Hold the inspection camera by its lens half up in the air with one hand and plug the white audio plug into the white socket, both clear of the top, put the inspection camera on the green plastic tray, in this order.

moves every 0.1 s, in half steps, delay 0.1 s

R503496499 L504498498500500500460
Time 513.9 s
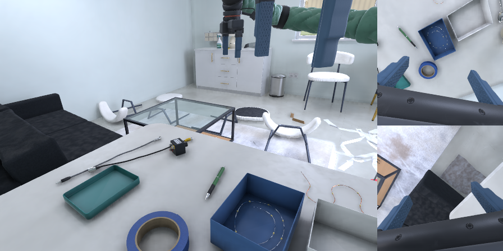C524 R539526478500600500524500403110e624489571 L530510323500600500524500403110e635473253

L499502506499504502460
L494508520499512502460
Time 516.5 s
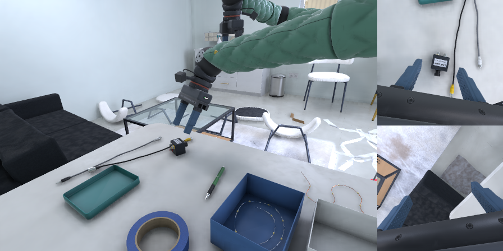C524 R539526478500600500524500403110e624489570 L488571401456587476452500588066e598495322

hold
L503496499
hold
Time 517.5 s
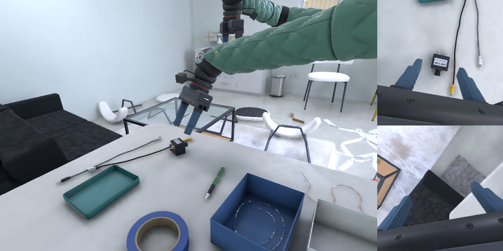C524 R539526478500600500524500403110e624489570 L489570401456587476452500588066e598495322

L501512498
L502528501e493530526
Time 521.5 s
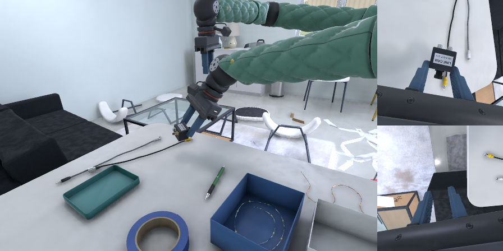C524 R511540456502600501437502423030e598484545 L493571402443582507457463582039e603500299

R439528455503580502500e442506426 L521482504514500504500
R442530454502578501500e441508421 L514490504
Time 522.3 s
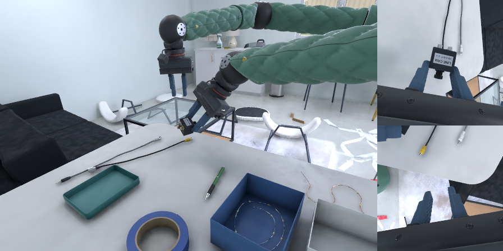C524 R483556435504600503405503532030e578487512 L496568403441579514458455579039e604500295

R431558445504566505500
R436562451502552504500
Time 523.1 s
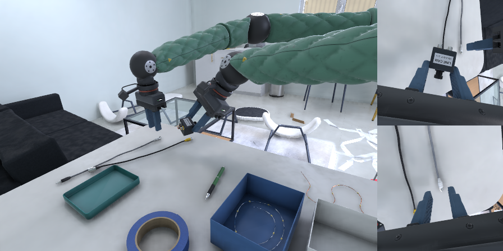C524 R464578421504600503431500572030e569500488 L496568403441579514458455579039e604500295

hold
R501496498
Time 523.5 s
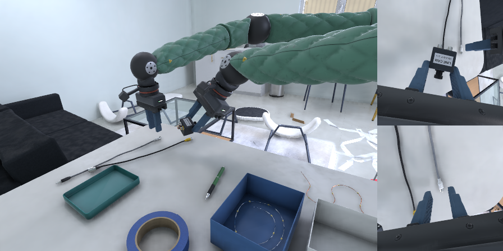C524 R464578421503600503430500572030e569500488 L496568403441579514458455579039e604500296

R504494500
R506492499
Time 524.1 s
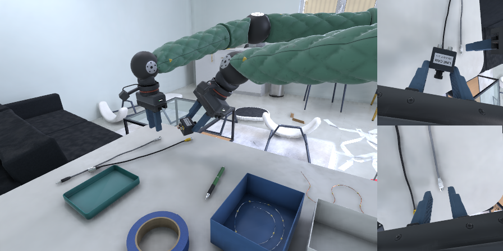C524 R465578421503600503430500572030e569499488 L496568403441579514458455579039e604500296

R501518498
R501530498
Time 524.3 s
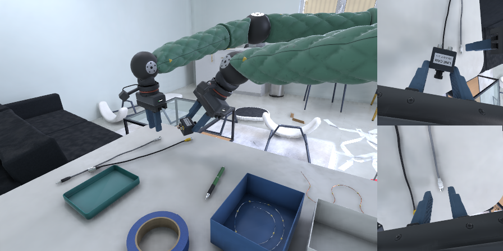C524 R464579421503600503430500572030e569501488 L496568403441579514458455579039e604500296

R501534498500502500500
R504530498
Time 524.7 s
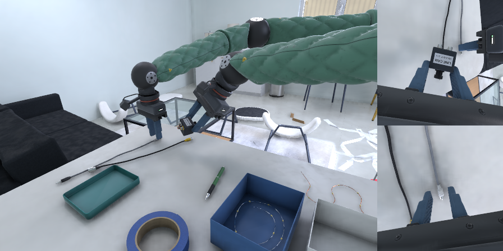C524 R464587421504600503431500572030e568505487 L496568403441579514458455579039e604500296

R503506499
hold
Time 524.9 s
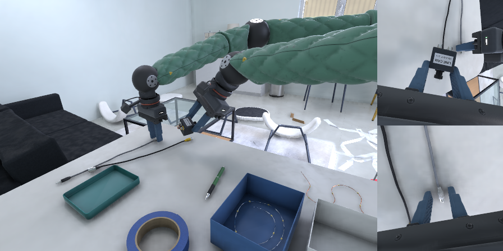C524 R464589421504600503431500572030e568505486 L496568403441579514458455579039e604500295

hold
R503496499502500501470
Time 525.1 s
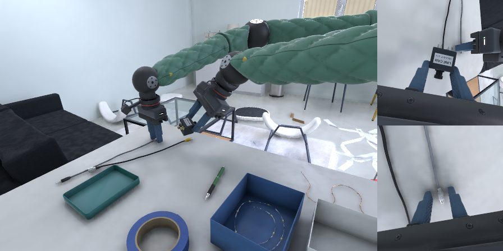C524 R464589421504600503431500572030e568505486 L496568403441579514458455579039e604500295

hold
hold
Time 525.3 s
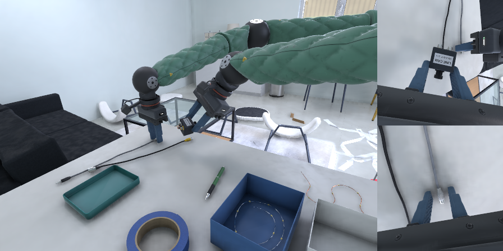C524 R464589421503600504431500572020e568505486 L496568403441579514458455579039e604500295

hold
hold
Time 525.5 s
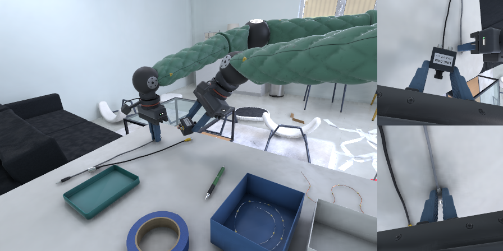C524 R464589421503600504431500572009e568505486 L496568403441579514458455579039e604500295

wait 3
R504482498 L499494506
R504468498498502499500 L495492516
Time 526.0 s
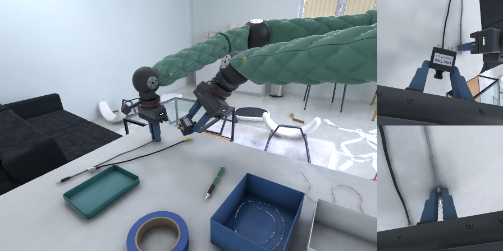C524 R464589421503600504431500572009e568505487 L496568403441579514458455579039e604500296

R503452495488510493500 L490490531497502498500
R503442492476520485500 L484488544494504499500
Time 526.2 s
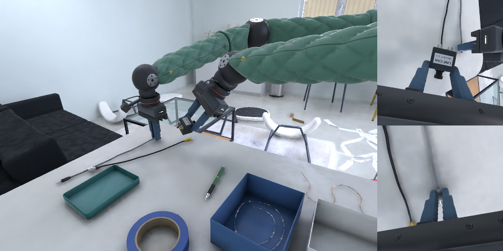C524 R464585420504600502432502574009e568504487 L495568406441580514458455579039e603500300

R503446492468526480500 L478486550494504499500
R504452490465530473500 L474486550494502499500
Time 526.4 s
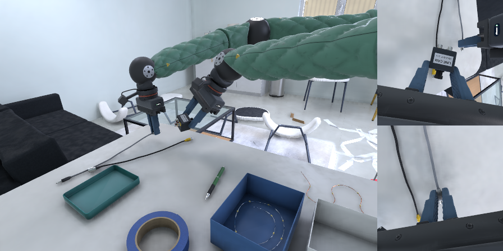C524 R464579419511599491439514578009e569505488 L492567411442581513459458581039e601500307

R503456488466530472500 L472490544494502499500
R504456486471526475500 L474492538e485514573
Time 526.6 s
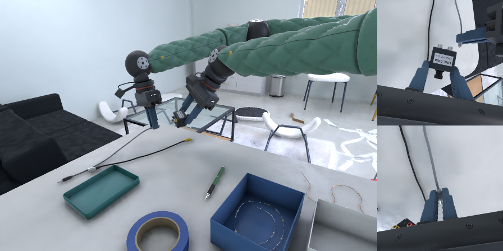C524 R464574418519595476451531582009e568507487 L489566417443582511459460582039e599500314

R507454488480516483500e492514457 L476494527500500500500
R511454490491508492500 L480494521
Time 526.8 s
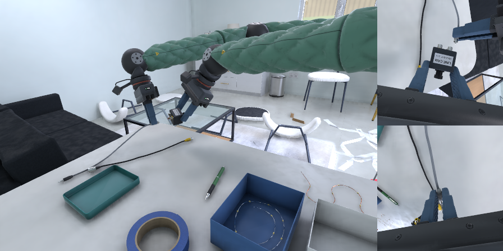C524 R464570417525590465462543582009e568507487 L486566421444582511459461583039e598500319

R510462495 L488494511
R510478499 L494498506
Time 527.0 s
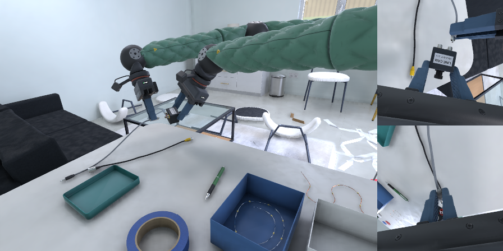C524 R465565416526589462464545582009e569505488 L483566423444582511459461583039e597500322

R506490499498500499500 L497498501
hold
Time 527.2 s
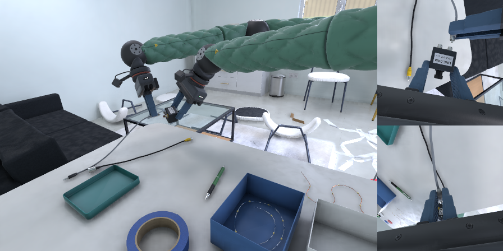C524 R466564417526589462464545582009e569505489 L482566423444582511459461583039e597501322

R503498499
R504496500
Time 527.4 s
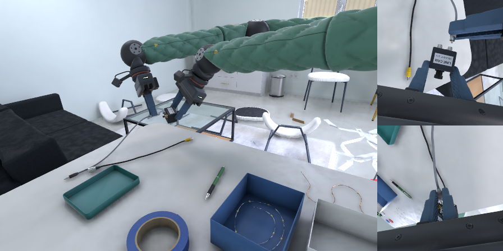C524 R466564416527588462465546581009e569505488 L482566423444582511459461583039e597501322

R504496500502500501500
hold
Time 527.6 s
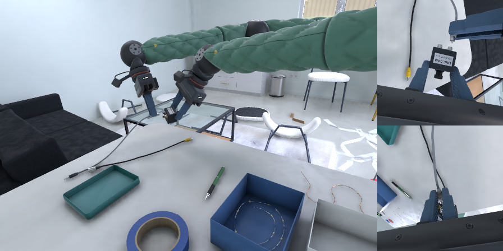C524 R466564417527588462465546581009e569505489 L482566423444582511459461583039e597501322

L503496499
hold
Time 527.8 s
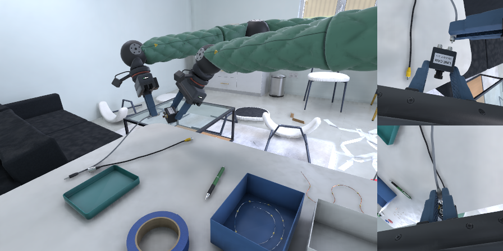C524 R466564417527589462464546582009e569505488 L482566423444582511459461583039e597501322

hold
hold
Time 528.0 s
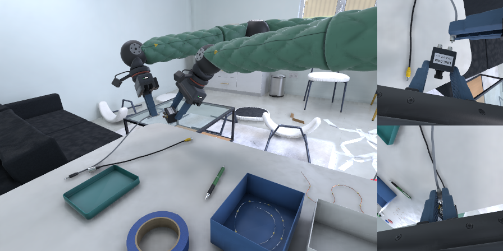C524 R466564417527589462464545582009e569505488 L482566423444582511459461583039e597501323

R506494499
hold
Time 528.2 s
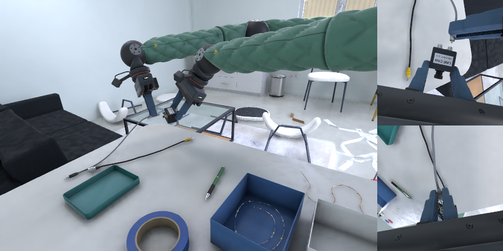C524 R466564416527589462464545582009e569505489 L482566423444582511459461583039e597501323

hold
hold
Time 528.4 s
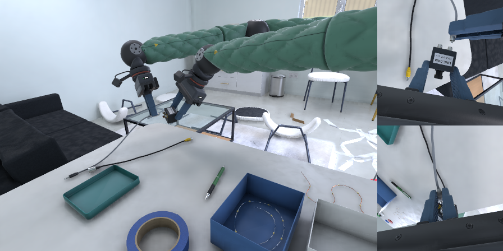C524 R466564417527589462464545582009e569505489 L482566423444582511459461583039e597501323

hold
hold
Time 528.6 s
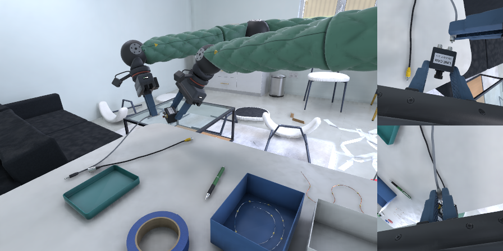C524 R466564416527589462464545582009e569505489 L482566423444582511459461583039e597501323

R507494500
R510494499
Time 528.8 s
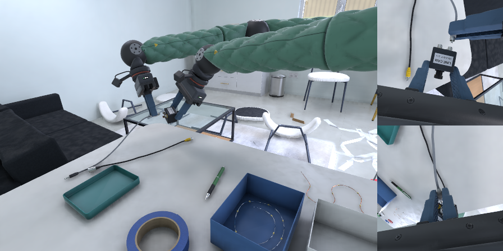C524 R466564416527589462464545582009e569505489 L482566423444582511459461583039e597501323

R510494499
R510494499
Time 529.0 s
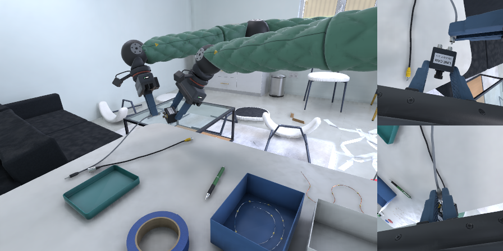C524 R467564417527589462464545582009e569504490 L482566423444582511459461583039e597501323

R510494499
R509494501
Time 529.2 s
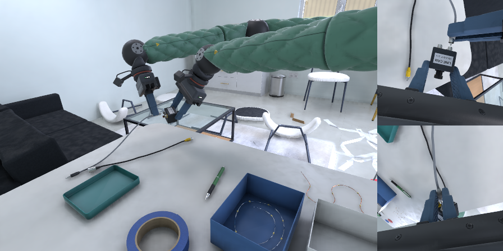C524 R467564417527589462464545582009e569504491 L482566423444582511459461583039e597501323

R511496502
R512496503
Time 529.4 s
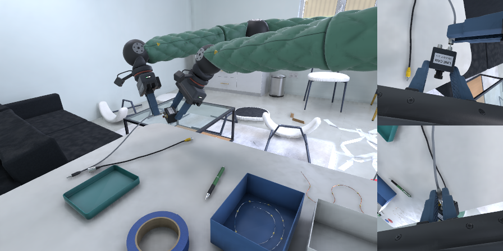C524 R468564417527589462464545582009e570504493 L482566423444582511459461583039e597501323

R514494504
R514494504
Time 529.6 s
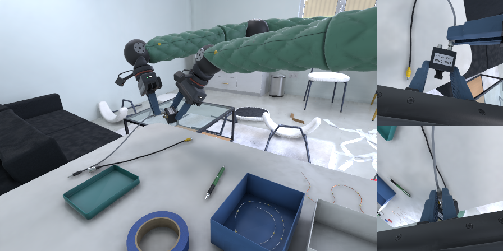C524 R469564417526589462464545582009e570504494 L482566423444582511459461583039e597501323

R515496502
R517496503
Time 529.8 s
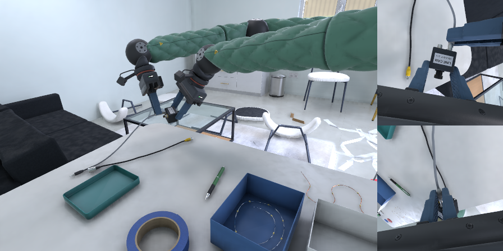C524 R470563418526589462464545582009e570504496 L483566424444582511459461583039e597501322

R518496504
R518496504
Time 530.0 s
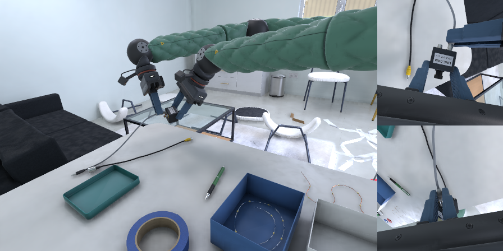C524 R471563418525589462464545582009e571504498 L483566424444582511460461583039e597500322

R520496503
R518496502
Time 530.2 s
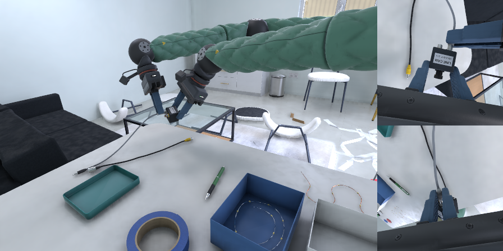C524 R472563419525589462465545582009e571504499 L483566424445583512460461583039e597501322

R518496502
R513496501
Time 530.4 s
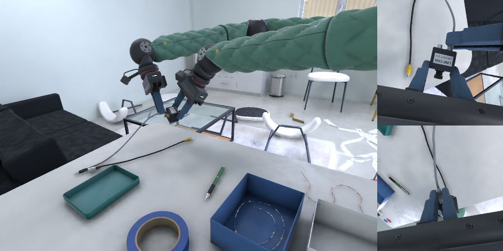C524 R472563419525589462464545582009e572503500 L484566424444582512460461583039e597500322

R508496498
R505498496
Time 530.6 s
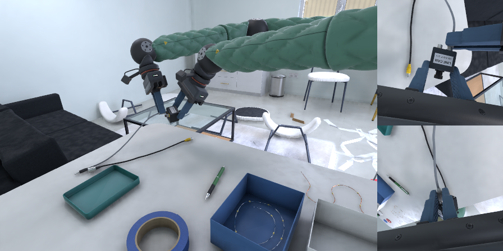C524 R472563419525589462464545582009e572504500 L484566424445582512460461583039e597500322

R500498496
R499496494
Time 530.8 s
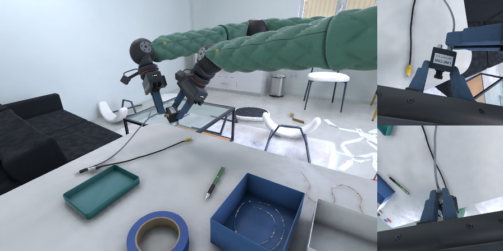C524 R471563419525589462464545582009e571504498 L483566424444582511460461583039e597501322

R499496494
R496496495
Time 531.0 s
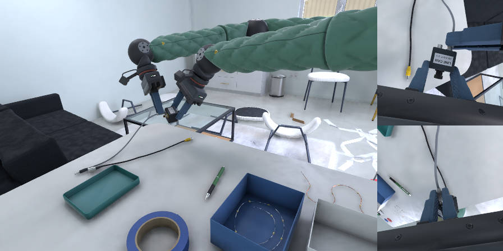C524 R471563418526589462464545582009e571504497 L482566423444582511459461583039e597501322

hold
hold
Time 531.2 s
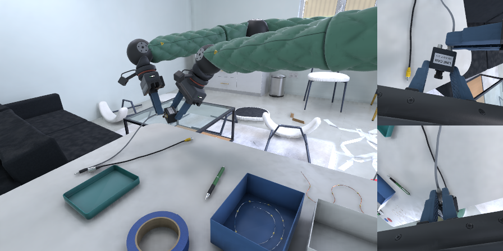C524 R470563418527589462464546582009e570504495 L482566423444582511459461583039e597501323

R501496498
hold
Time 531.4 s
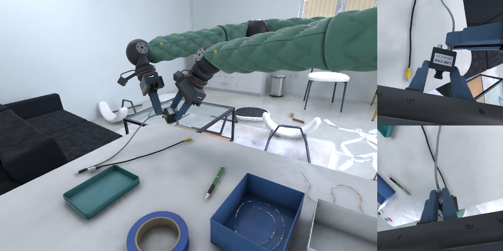C524 R470564418527589462464546582009e570504495 L482566423444582511459461583039e597501323

R506496499500500500500
hold
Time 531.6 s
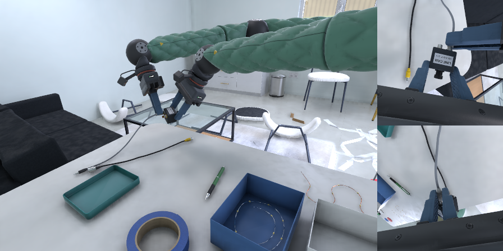C524 R470564418527589462464546582009e570504496 L482566423444582511459461583039e597501323

hold
hold
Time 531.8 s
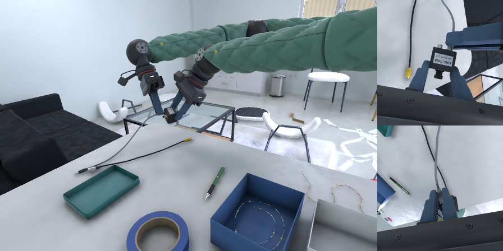C524 R470564418527589462464546582009e570504496 L482566423444582511459461583039e597501323

R504496498500500500517
hold
hold
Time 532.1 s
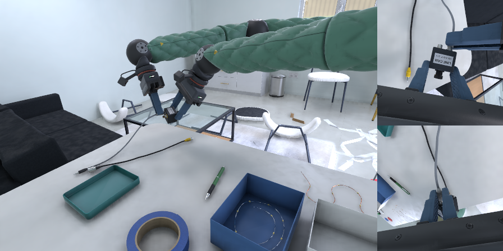C524 R470564418527588462464546582009e570504496 L482566423444582511459461583039e597501323

hold
R503496499
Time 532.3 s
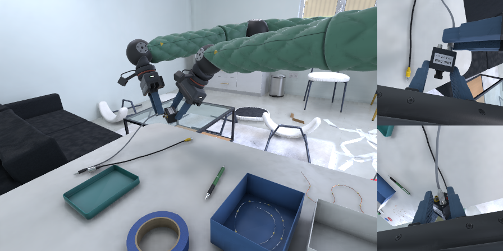C524 R470564418527588462464546581026e570504496 L482566423444582511459461583039e597501323

R496486502
R484472507
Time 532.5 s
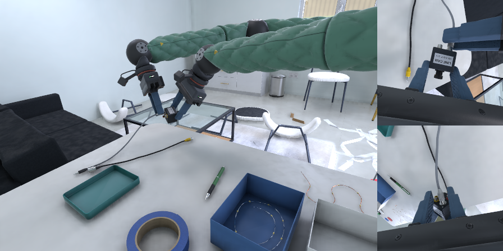C524 R470563418527588462465546581026e570504495 L482566423444582511459461583039e597501323

R471450517 L500492493
R461430528 L495486482
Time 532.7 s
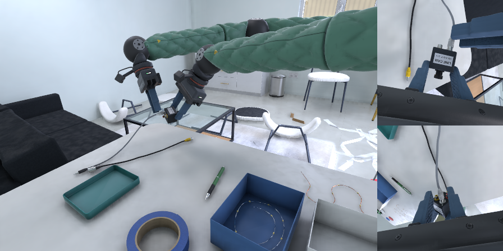C524 R466558420527588462465546581026e569502491 L482566423444582511459461583039e597501322

R463430533 L485478464
R476454530 L473472445497502501500
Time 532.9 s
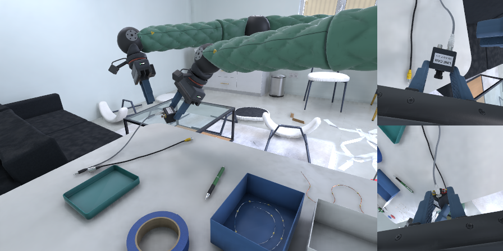C524 R461551423527588462465546581026e568500485 L480564419444582511459461583039e597500320

R490478520 L460470428491506499500
R500490507 L452474415487510499500
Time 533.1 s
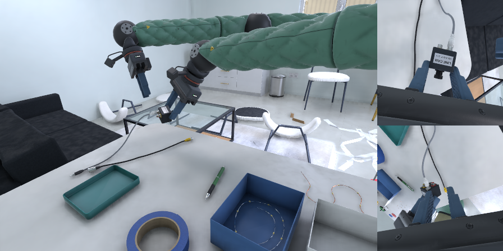C524 R459548426527588462465546581026e568499483 L476561412445583510461464585039e598500318

L448480406481514500500e495510511
R507496500 L448488402477518500500e497510517
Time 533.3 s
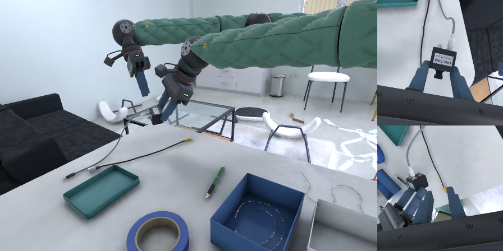C524 R459548426527588462465546581026e568499483 L470560402446584507465470589039e598499317

R507496500 L448494402475520498500
L448502402476518497500
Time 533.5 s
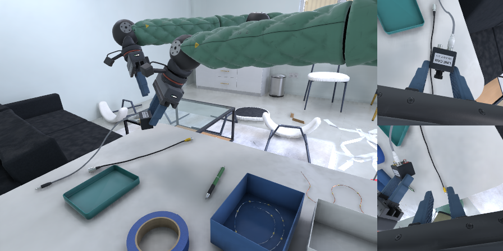C524 R459548426527588462465546581026e568499483 L464559391447585503472479594039e598499317

L447512403476518497500
L451522408479518496500
